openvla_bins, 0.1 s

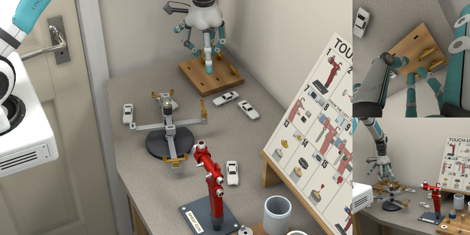R 77 -187 1622, 4 76 65, 92 -27 27, 26, tips 0 -21 146, 110 -36 132, 12 17 147, -13 17 147, -113 -37 129. Base. Camera 1030, -4 -75 -66

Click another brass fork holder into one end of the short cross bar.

128 125 139 128 127 126 42 128 128 128 128 128 128 128 128 128 128 128 128 128 128 128 128 128 128
